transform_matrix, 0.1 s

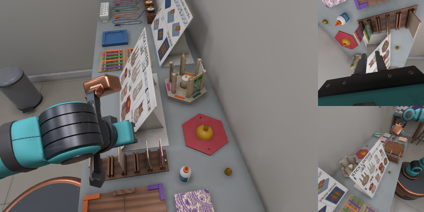R 337 358 233, 4 46 -89, -85 -45 -27, 25. Base. Camera 523 168 700, -25 56 -79, 92 39 -2
matrix: 0.520 -0.853 0.039 0.337 -0.767 -0.446 0.462 0.358 -0.377 -0.270 -0.886 0.233; gripper: 0.025
base: 0.000 0.000 0.000

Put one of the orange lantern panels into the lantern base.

matrix: 0.471 -0.866 -0.169 0.301 -0.747 -0.494 0.446 0.354 -0.469 -0.084 -0.879 0.194
